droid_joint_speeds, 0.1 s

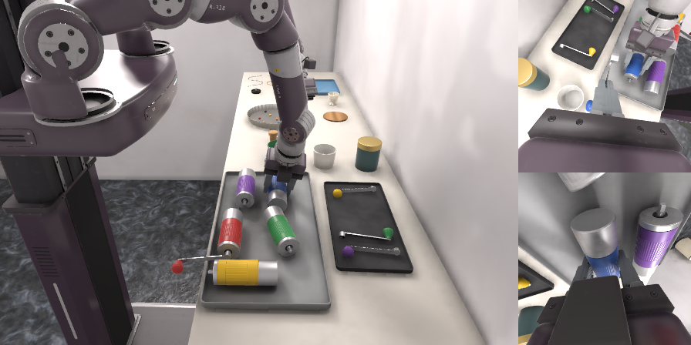R joints -29 70 15 79 56 26 68, 383 84 29, -18 31 -93, -98 -1 19, 47. L joints 27 43 41 75 59 50 27, 455 224 152, 16 -65 -74, -97 -25 1, 1. Torso joints 837. Base. Camera 372 -751 576, -4 86 -51, 100 4 -1

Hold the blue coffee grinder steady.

[0.00, 0.00, 0.00, 0.00, 0.00, 0.00, 0.00, 0.60, 0.00, 0.00, 0.00, 0.00, 0.00, 0.00, 0.00, 1.00, 0.000, 0.000, 0.000, 0.00]
